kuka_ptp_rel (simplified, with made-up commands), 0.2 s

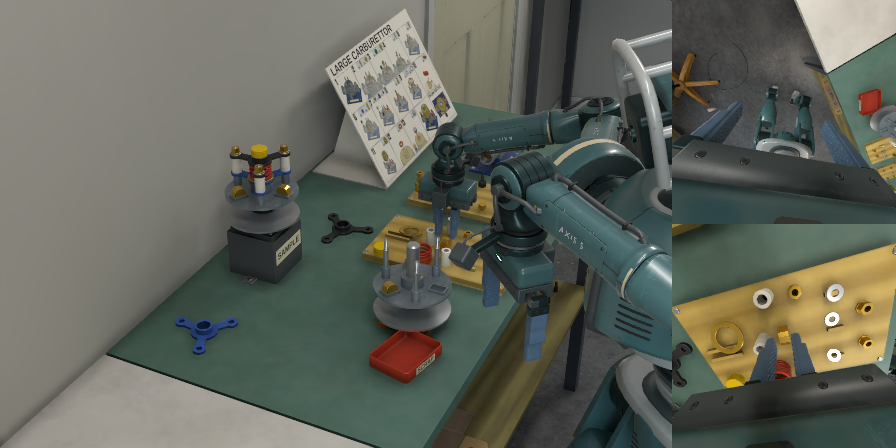R joints 97 130 -110 98 -96 76 -75, 105 -644 57, 0 0 -100, -69 72 0, 22. L joints 133 32 -95 107 130 -97 76, 340 93 393, 0 0 -100, 0 -100 0, 110. Torso joints 432. Base. Camera 867 1052 1198, -25 -82 -52, -95 31 -2

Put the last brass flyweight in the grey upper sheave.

R: PTP_REL {A1 0.26, A2 -0.44, A3 -1.66, A4 -0.61, A5 -0.20, A6 -1.45, A7 0.02}
